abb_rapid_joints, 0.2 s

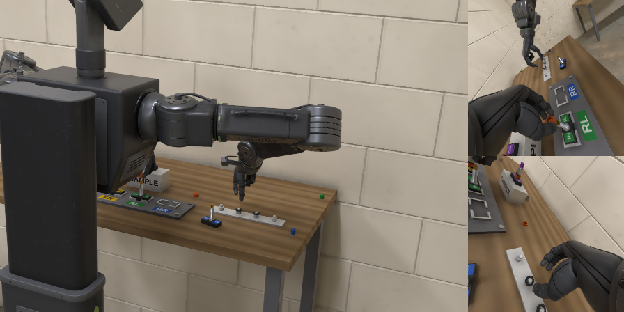R joints 98 74 -125 127 49 -36 42, 432 -235 925, 0 0 -100, 86 50 0, 31, tips 13 17 104, 20 61 105, 5 61 105, -8 34 55, -18 33 49. L joints 94 48 -115 130 64 -36 22, 378 55 953, 0 0 -100, -34 94 0, 11, tips 12 -26 104, 20 -48 106, 5 -50 105, -8 -36 47, -18 -35 43. Torso joints 762. Base. Camera -1072 -769 1567, 89 33 -31, 36 -93 5
T_ROB_R: MoveAbsJ [98.4,73.8,-124.9,127.3,48.8,-36.2,42.4], vmax, fine, tool0;
T_ROB_R: g_MoveTo 30.9;
T_ROB_R: Set_thumb [12.6,17.5,104.4];
T_ROB_R: Set_index [20.0,60.7,105.2];
T_ROB_R: Set_middle [4.7,61.4,105.2];
T_ROB_R: Set_ring [-8.1,34.0,55.1];
T_ROB_R: Set_little [-18.2,32.9,49.5];
T_ROB_L: MoveAbsJ [94.4,48.1,-115.0,130.3,63.8,-36.0,22.4], vmax, fine, tool0;
T_ROB_L: g_MoveTo 10.6;
T_ROB_L: Set_thumb [12.5,-25.6,104.1];
T_ROB_L: Set_index [19.8,-48.0,105.6];
T_ROB_L: Set_middle [5.0,-49.7,104.8];
T_ROB_L: Set_ring [-8.1,-35.5,47.3];
T_ROB_L: Set_little [-18.1,-34.7,43.3];
Set_torso [761.7];
Set_base [0.0,0.0,0.0];

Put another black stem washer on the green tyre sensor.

T_ROB_R: MoveAbsJ [96.9,73.2,-124.8,126.8,46.7,-35.5,44.0], vmax, fine, tool0;
T_ROB_R: g_MoveTo 30.6;
T_ROB_R: Set_thumb [12.6,17.8,105.2];
T_ROB_R: Set_index [20.0,60.1,105.2];
T_ROB_R: Set_middle [4.7,61.5,105.2];
T_ROB_R: Set_ring [-8.1,33.9,54.5];
T_ROB_R: Set_little [-18.1,32.9,49.0];
T_ROB_L: MoveAbsJ [93.8,47.9,-115.0,130.3,62.7,-36.0,22.9], vmax, fine, tool0;
T_ROB_L: g_MoveTo 0.0;
T_ROB_L: Set_thumb [13.3,-33.7,102.1];
T_ROB_L: Set_index [18.8,-43.4,104.1];
T_ROB_L: Set_middle [4.9,-46.3,103.8];
T_ROB_L: Set_ring [-8.2,-35.7,47.0];
T_ROB_L: Set_little [-17.6,-34.0,44.0];
